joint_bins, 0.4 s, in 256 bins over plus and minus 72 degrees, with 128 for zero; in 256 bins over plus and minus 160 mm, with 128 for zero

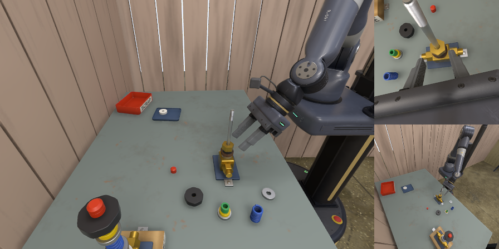R joints -50 38 107 -83 25 117, 437 302 113, 63 10 -77, 15 -99 0, 46. Torso joints 517. Base. Camera 567 711 444, 3 -83 -56, -100 -2 -3

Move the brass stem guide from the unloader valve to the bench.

133 135 121 127 127 128 106 128 128 128 128
